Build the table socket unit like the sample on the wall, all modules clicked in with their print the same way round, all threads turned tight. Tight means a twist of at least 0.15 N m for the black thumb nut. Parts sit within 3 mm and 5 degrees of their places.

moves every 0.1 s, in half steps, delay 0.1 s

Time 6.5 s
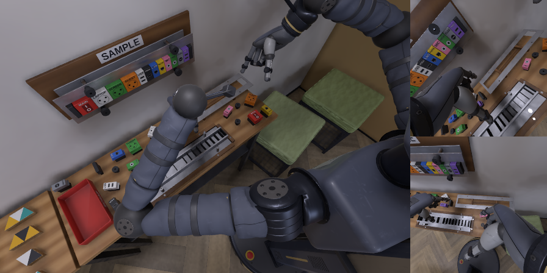C562 R535601353467564431458555572072t515488623i515606624m506544574r490540566l479539560e637589380 L486629339500600500533500406072t515512623i515394624m506457574r490460566l479461560e454625262

R502456433410512517500e528552513
R507442446403516514500e532556511
R513430461397518510500e538558509
R518418480390518504500e539560506
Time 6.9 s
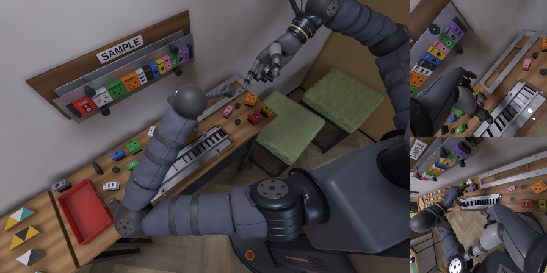C562 R535589338453505412455584529072t515488623i515606624m506544574r490540566l479539560e644600382 L486629339500600500533500406072t515512623i515394624m506457574r490460566l479461560e454625262

R517406506385520501500e537552503
R512396536387526501500e539542500
R509396563391530501500e535528497
R512404581393528500500e538520494
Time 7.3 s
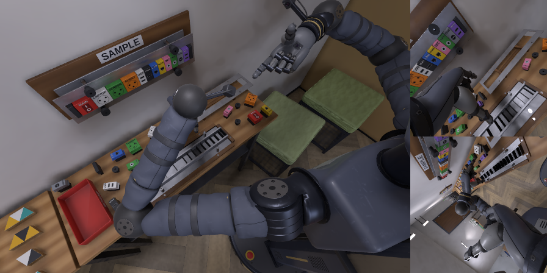C562 R537566343440442445453581466072t515488623i515606624m506544574r490540566l479539560e652608382 L486629339500600500533500406072t515512623i515394624m506457574r490460566l479461560e454625261

R520420595392526499500
R526438608390524499500
R532460616389522500500
R536482621389520500500
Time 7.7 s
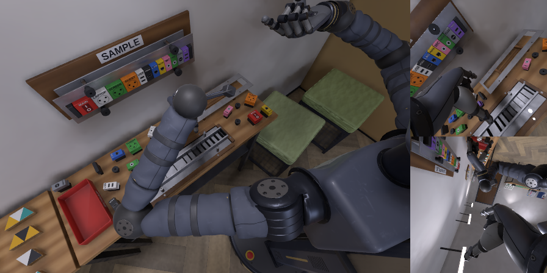C562 R541550366435425513443537427072t515488623i515606624m506544574r490540566l479539560e659611381 L486629339500600500533500406072t515512623i515394624m506457574r490460566l479461560e454625261

R540504620389518500500
R546526613389518502500
R549546605390518504500
R553564593393520505500
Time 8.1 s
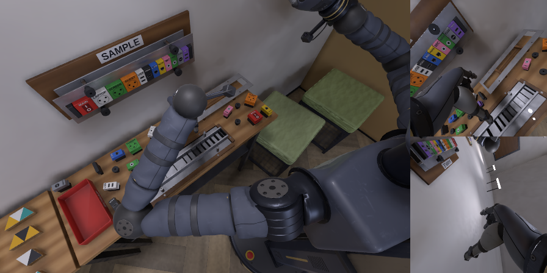C562 R550554393441461571433474430072t515488623i515606624m506544574r490540566l479539560e667614379 L486629339500600500533500406072t515512623i515394624m506457574r490460566l479461560e454625261

R554578578397520505500e530512488
R557588564401522506500e534506487
R561596547403526505500e534504487
R563600531409528503500
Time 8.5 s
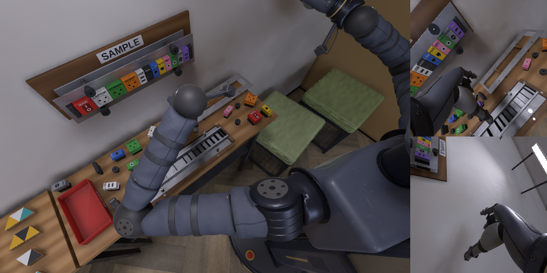C562 R563573410454521586428434477072t515488623i515606624m506544574r490540566l479539560e674616376 L486629339500600500533500406072t515512623i515394624m506457574r490460566l479461560e454626262

R564600516415528503500
R564598505422530502500
R566594494427532500500
R567588485432534496500
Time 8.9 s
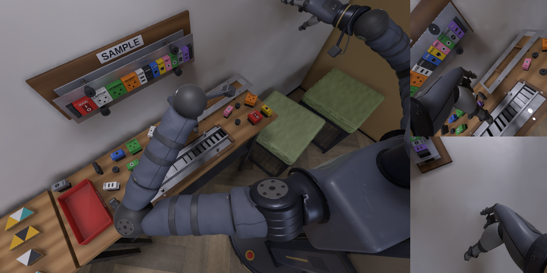C562 R577597412469568566431436534072t515488623i515606624m506544574r490540566l479539560e680618373 L486629339500600500533500406072t515512623i515394624m506457574r490460566l479461560e454626262

R564580477438534494500
R562570472444532494500
R561564468450530493500
R558556467458528492500
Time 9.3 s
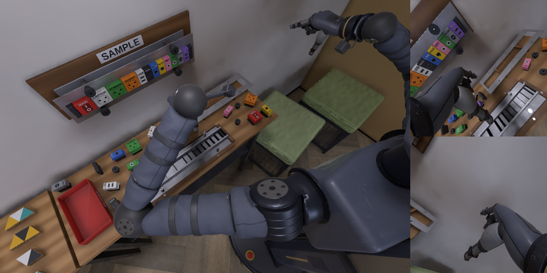C562 R591614405483592536443461572072t515488623i515606624m506544574r490540566l479539560e685619370 L486629339500600500533500406072t515512623i515394624m506457574r490460566l479461560e454626262

R554548467464526490500
R550538468468524489500
R542532471473522491500
R537524475477518492500e505504496
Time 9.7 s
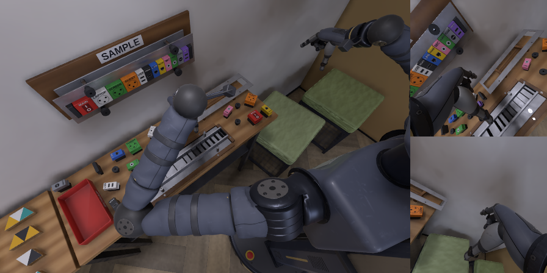C562 R603624398494599513457485589072t515488623i515606624m506544574r490540566l479539560e688618368 L486629339500600500533500406072t515512623i515394624m506457574r490460566l479461560e454626262

R531520480482516492500
R523514482487512494500
R517510487490508495500
R510504494
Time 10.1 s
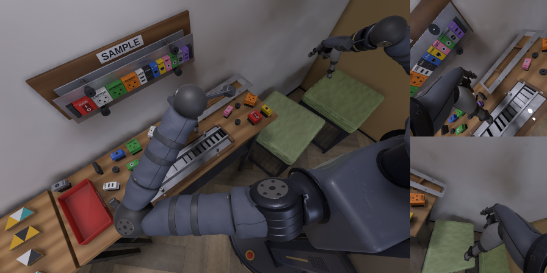C562 R609628393499600502466498594072t515488623i515606624m506544574r490540566l479539560e689619367 L486629339500600500533500406072t515512623i515394624m506457574r490460566l479461560e454626262

R506502498
hold
hold
hold
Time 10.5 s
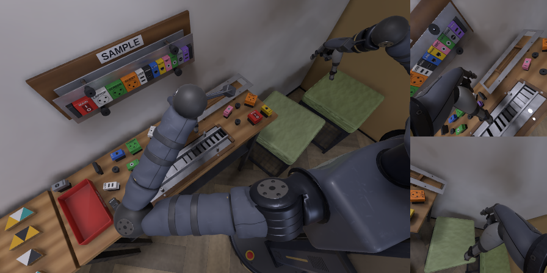C562 R610629392500600500467500594072t515488623i515606624m506544574r490540566l479539560e690619367 L486629339500600500533500406072t515512623i515394624m506457574r490460566l479461560e454626262

B500500498
B499500492
B497500481
B495500470
R504500499500502500500 L503498501 B494500460
